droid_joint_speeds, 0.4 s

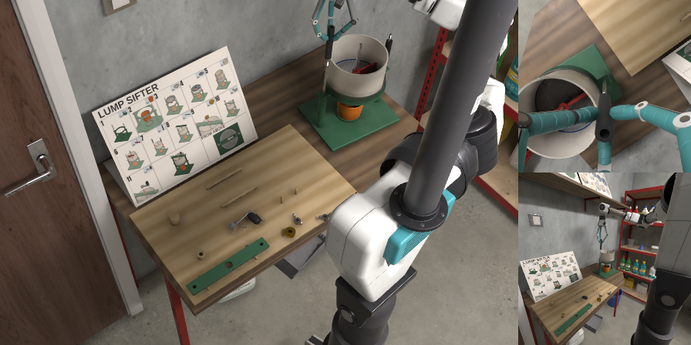R joints 68 63 -57 97 81 -104 12, 561 -457 377, 0 0 -100, 95 30 0, 13, tips 0 -12 199, 11 7 198, -11 7 199. Torso joints 518. Base. Camera -273 545 1543, 44 -40 -81, -67 -74 0

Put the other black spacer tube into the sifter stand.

[-0.07, 0.04, 0.00, 0.04, -0.02, 0.09, 0.01, 1.00, 0.000, 0.000, 0.000, 0.000, 0.000, 0.000, 0.000, 0.000, 0.000, 0.000, 0.000, 0.000, 0.000]
